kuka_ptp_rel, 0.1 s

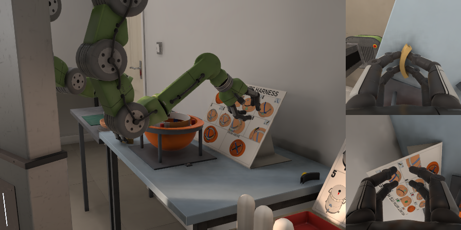R joints 14 -20 30 111 156 83 0, 546 -315 1033, 74 -19 -64, -48 53 -71, 25, tips 18 -21 146, 18 20 146, -18 20 147, -18 -20 147. L joints 9 -13 59 43 146 107 -42, 487 265 838, 0 0 -100, 100 3 0, 6, tips 18 12 146, 18 -11 146, -18 -11 146, -18 11 146. Torso joints 804. Base. Camera -553 -921 1293, 74 64 -22, 65 -76 -2

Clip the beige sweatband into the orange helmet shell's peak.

R: GRIP(25.0)
L: PTP_REL {A1 0.02, A2 -0.21, A3 0.38, A4 0.11, A5 -0.19, A6 0.39, A7 -0.21}
L: GRIP(0.0)
